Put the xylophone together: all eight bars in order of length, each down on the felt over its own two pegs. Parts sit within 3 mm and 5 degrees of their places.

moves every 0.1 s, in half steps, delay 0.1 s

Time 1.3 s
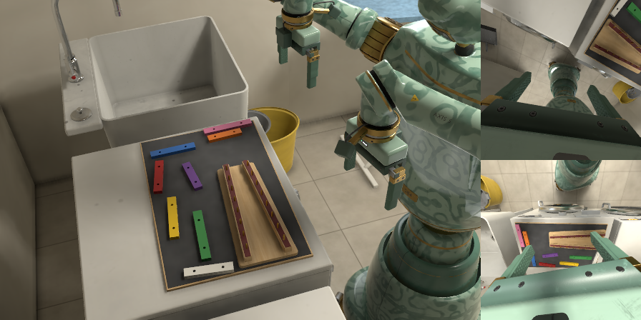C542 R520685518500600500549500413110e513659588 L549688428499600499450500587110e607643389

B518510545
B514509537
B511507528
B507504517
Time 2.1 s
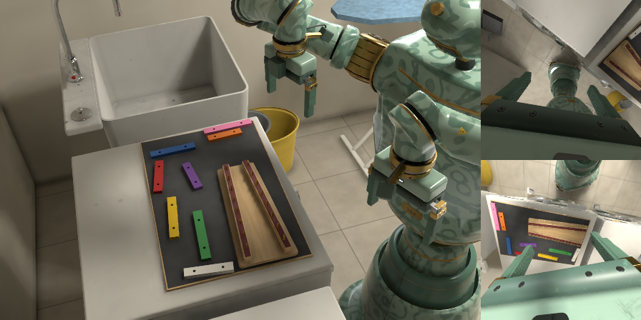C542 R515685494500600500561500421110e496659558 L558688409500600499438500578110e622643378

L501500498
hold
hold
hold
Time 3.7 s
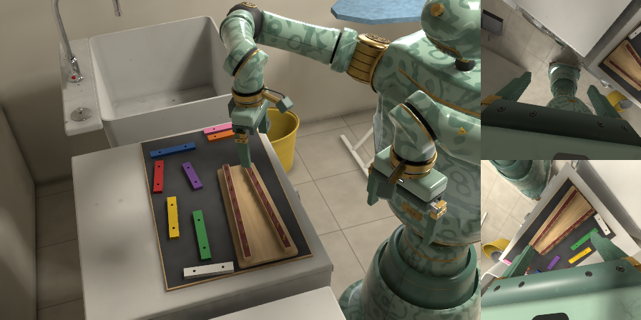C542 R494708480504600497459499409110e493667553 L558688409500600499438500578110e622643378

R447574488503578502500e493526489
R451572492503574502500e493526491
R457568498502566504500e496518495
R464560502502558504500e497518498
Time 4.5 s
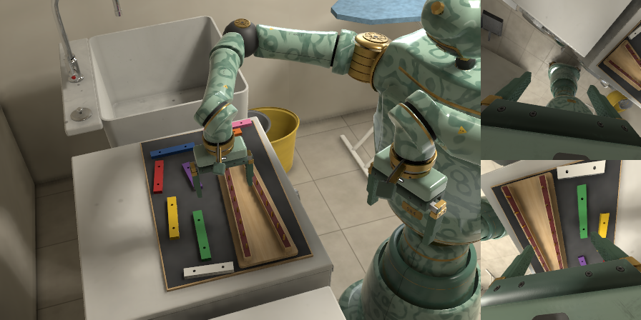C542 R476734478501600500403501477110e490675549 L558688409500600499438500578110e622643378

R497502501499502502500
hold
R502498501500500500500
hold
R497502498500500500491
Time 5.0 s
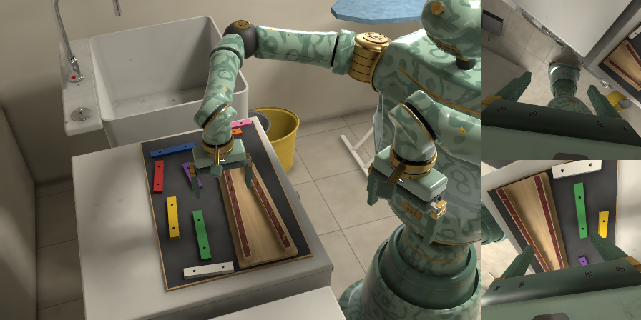C542 R475735478500600500402500480110e490676549 L558688409500600499438500578110e622643378

R488508493
R476520486500500500460
R459534479500502500460
R451544473500502500465
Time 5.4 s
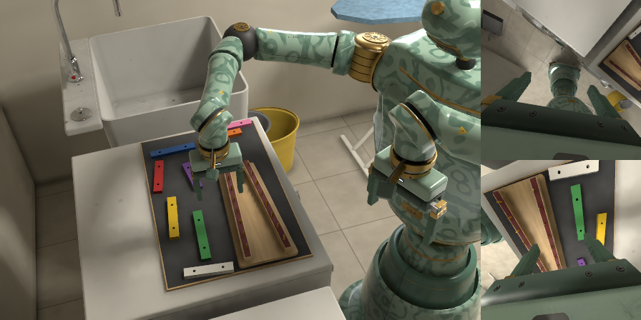C542 R472737477500600500402500480071e490677546 L558688409500600499438500578110e622643378

R451550473
R460546477499500502500
R474536485
R486522492
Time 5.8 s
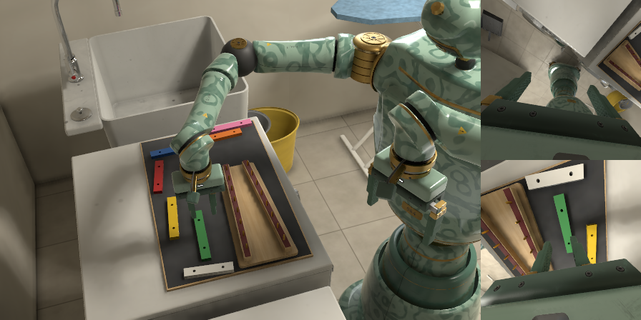C542 R462748471501600500402501481036e488683537 L558688409500600499438500578110e622643378

R495510497
R500504500
R502502501
hold
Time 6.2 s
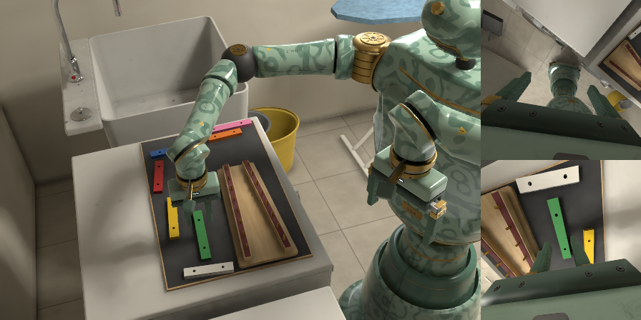C542 R460751470500600500402500481036e488685535 L558688409500600499438500578110e622643378

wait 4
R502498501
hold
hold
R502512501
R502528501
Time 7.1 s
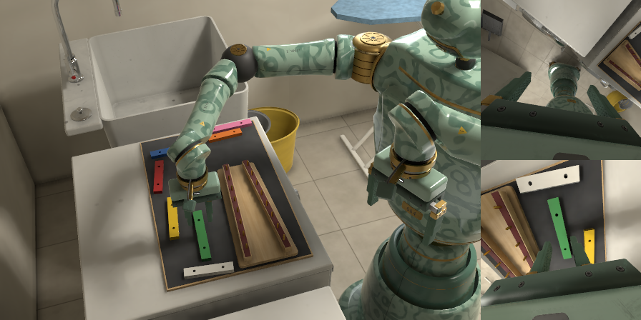C542 R460751470500600500402500481036e488685536 L558688409500600499438500578110e622643378

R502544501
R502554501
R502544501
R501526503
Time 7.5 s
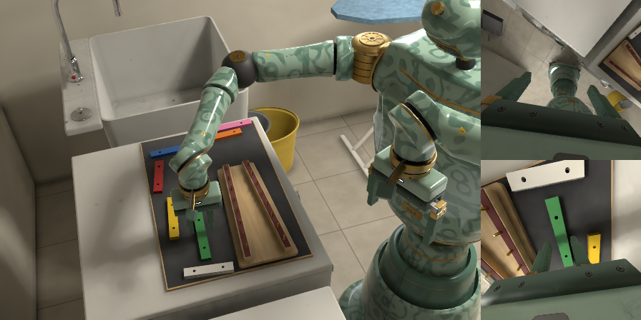C542 R461759470500600500402500481036e489689535 L558688409500600499438500578110e622643378

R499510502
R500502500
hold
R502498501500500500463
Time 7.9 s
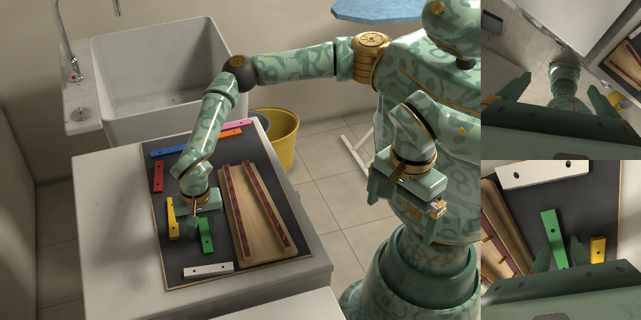C542 R461764470500600500402500481037e489691534 L558688409500600499438500578110e622643378

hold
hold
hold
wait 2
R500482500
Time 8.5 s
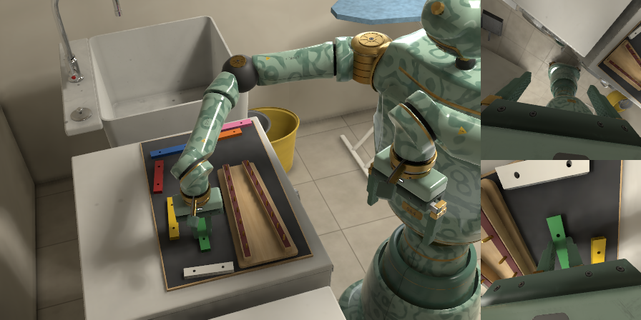C542 R461764471500600500402500481022e489691535 L558688409500600499438500578110e622643378

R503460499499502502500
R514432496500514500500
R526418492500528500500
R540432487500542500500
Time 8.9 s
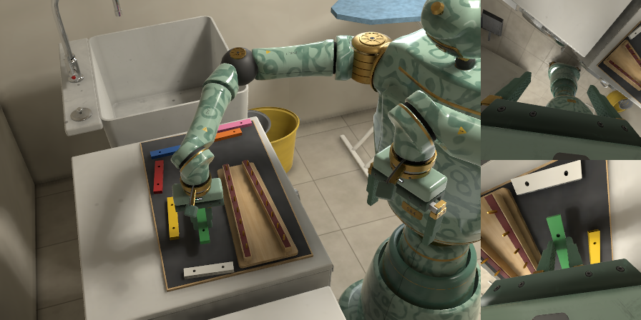C542 R462753470499600500401499489022e488687536 L558688409500600499438500578110e622643378

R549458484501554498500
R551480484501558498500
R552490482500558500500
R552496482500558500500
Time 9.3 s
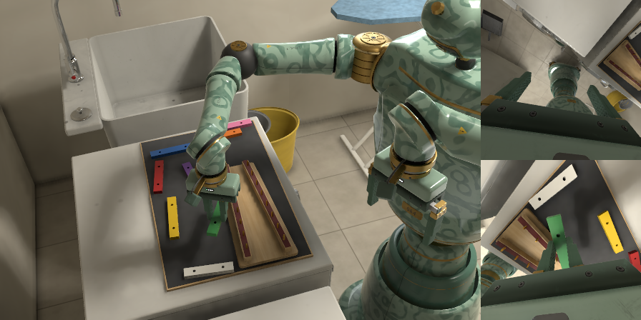C542 R473745466499600500404500529022e488683536 L558688409500600499438500578110e622643378

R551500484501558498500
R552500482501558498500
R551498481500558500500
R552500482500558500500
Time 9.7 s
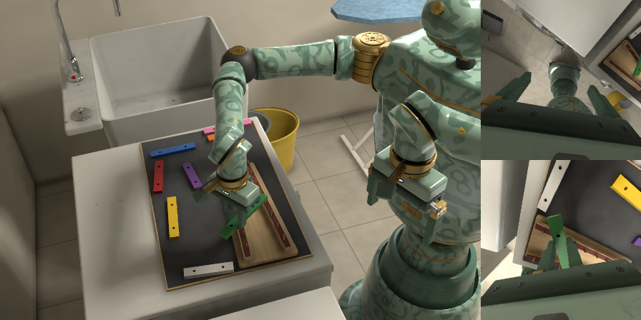C542 R483745462500600500423500563022e488685534 L558688409500600499438500578110e622643378

R551502484500558500500
R549504484500556500500
R544508484500550500500
R535512488501538498500
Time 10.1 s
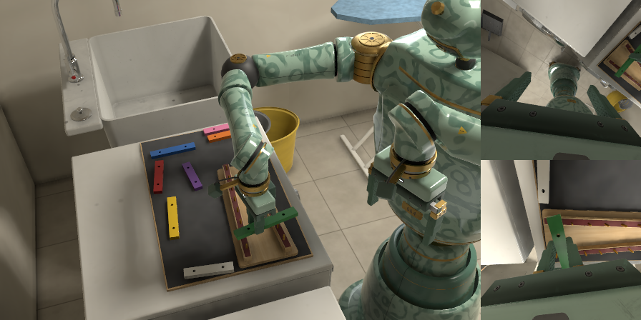C542 R495746458499600500461500592022e489688530 L558688409500600499438500578110e622643378

R522516494501524498500
R510512499500510500500
R503508499
hold
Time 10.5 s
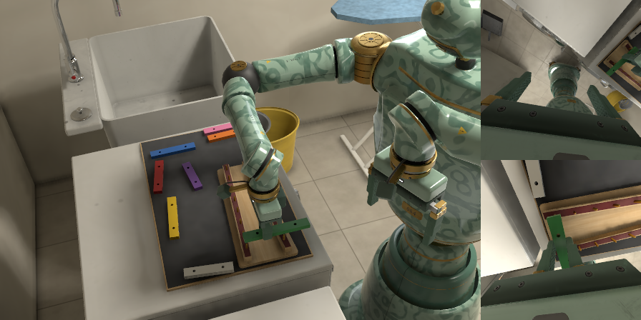C542 R499749457500600500476500597022e489692528 L558688409500600499438500578110e622643378

hold
hold
R488500497
R475498495499500502500
R472498493
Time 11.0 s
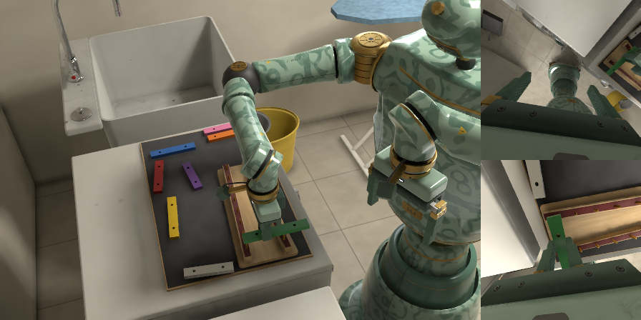C542 R498750456500600500476500597022e489692527 L558688409500600499438500578110e622643378

R475500492499500502500
R486502496499500502500
R496502500
hold
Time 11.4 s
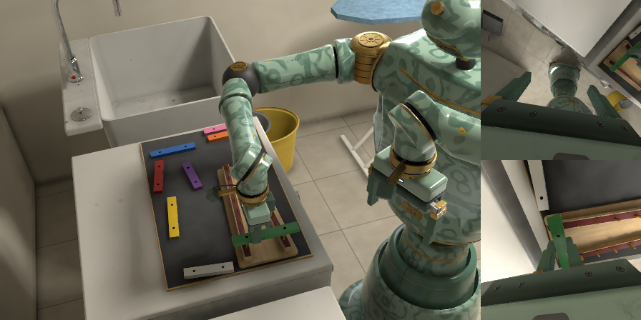C542 R493750455499600500476500597022e489692527 L558688409500600499438500578110e622643378

R502500501
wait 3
R500500500
R502504501
R502508501
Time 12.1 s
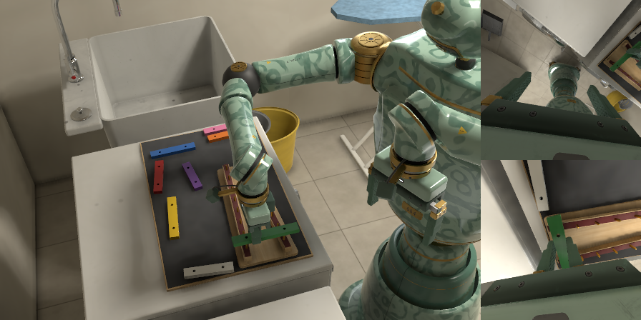C542 R493750455499600500476500597022e489692527 L558688409500600499438500578110e622643378

R502510501
R502510501
R502510501
R502510501
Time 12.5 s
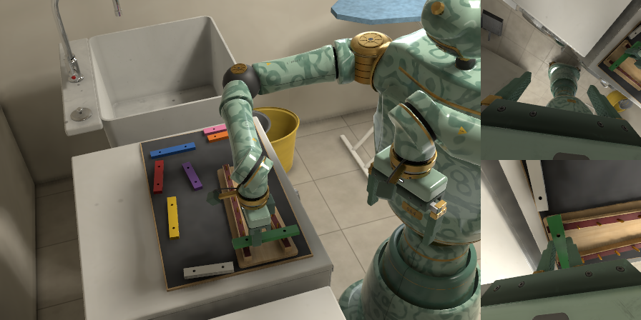C542 R493752455499600500476500597022e489693527 L558688409500600499438500578110e622643378

R502510501
R502512501
R502510501
R502508501
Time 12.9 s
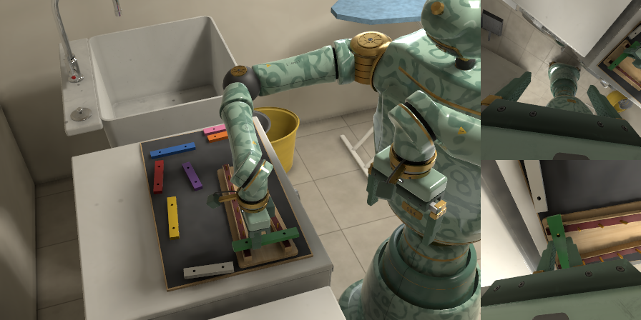C542 R493755455499600500476500597022e489694527 L558688409500600499438500578110e622643378

R502506501
hold
hold
R502500501500500500510
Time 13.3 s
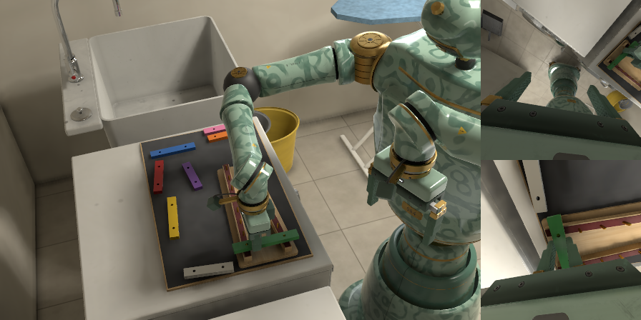C542 R493756455499600500476500597022e490695527 L558688409500600499438500578110e622643378

R502500501500500500506
hold
hold
hold
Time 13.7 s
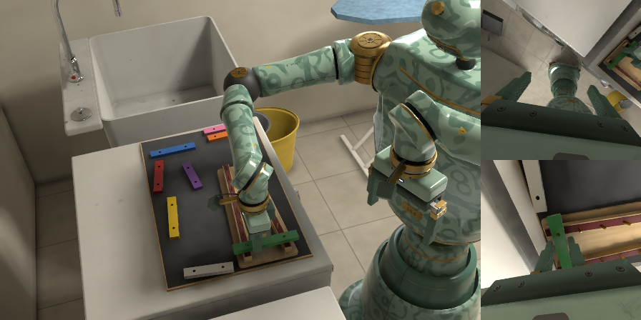C542 R493757455499600500476500597028e490695527 L558688409500600499438500578110e622643378

hold
R502480501
R500462507
R498458543
R496462581
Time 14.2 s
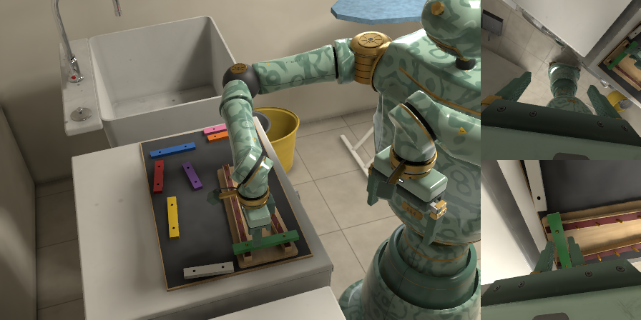C542 R493751457499600500476500597028e489693528 L558688409500600499438500578110e622643378

R495476608
R492492620500498500503
R493500623
R495500624
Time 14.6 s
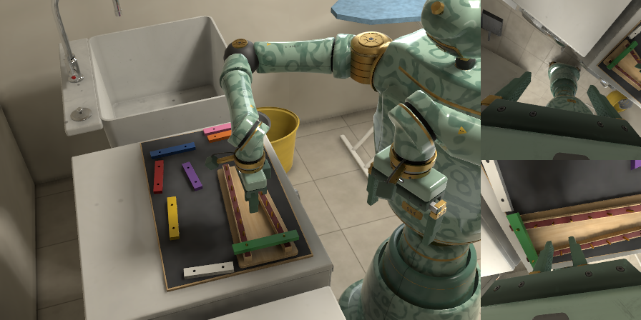C542 R491747480498600499475501597031e490690550 L558688409500600499438500578110e622643378

R494500626
R494500626501500498504
R495500624501498498500
R495500624
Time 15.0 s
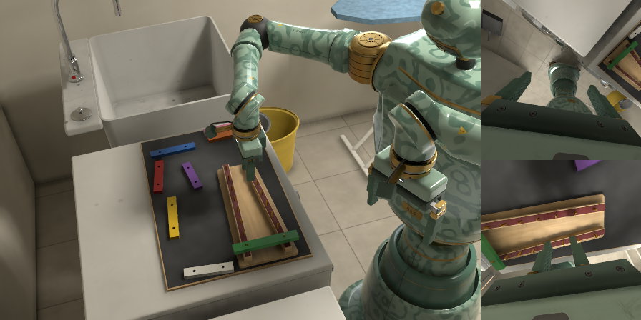C542 R490747504499600499475501597035e500688577 L558688409500600499438500578110e622643378

R495500624
R495500624
R494500626e593496571
R492500625501498498503
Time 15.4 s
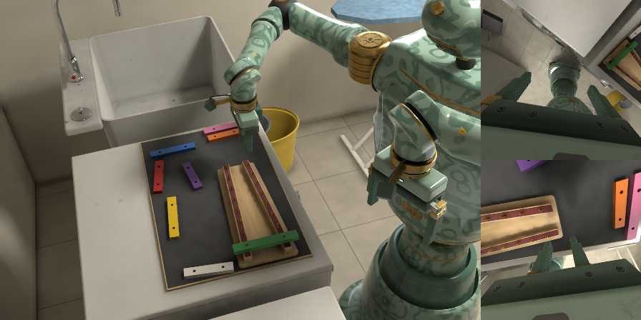C542 R488747535499600499474501597035e519685598 L558688409500600499438500578110e622643378

R494500621
R494500621
R494504617
R493506607e559492518
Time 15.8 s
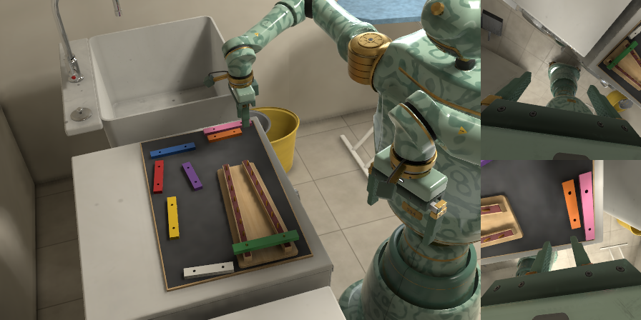C542 R487747559500600499473501596038e539683609 L558688409500600499438500578110e622643378

R495514576e538500511
R498520543e514502504
R499516518e503502502
R500508504
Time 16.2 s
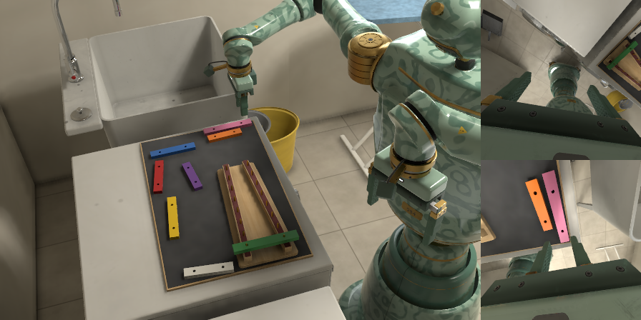C542 R486751577500600499473501596038e548682612 L558688409500600499438500578110e622643378

hold
hold
hold
hold
R501512503500498500500
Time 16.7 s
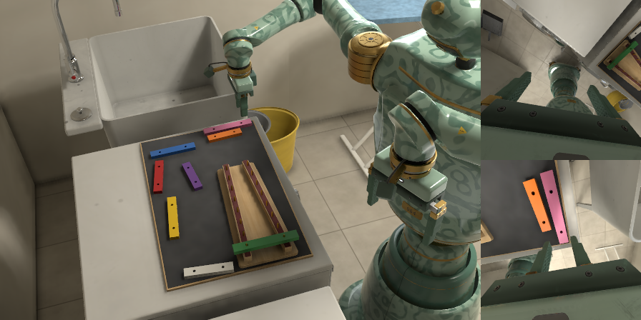C542 R486752577500600500473500596038e548683612 L558688409500600499438500578110e622643378

R501528503
R499542502
R499550502502500501500
R502542501
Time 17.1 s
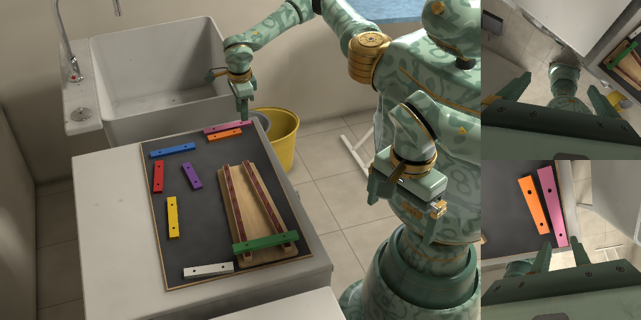C542 R486757578500600500472500596038e547683612 L558688409500600499438500578110e622643378

R502526501
R500510500
hold
hold
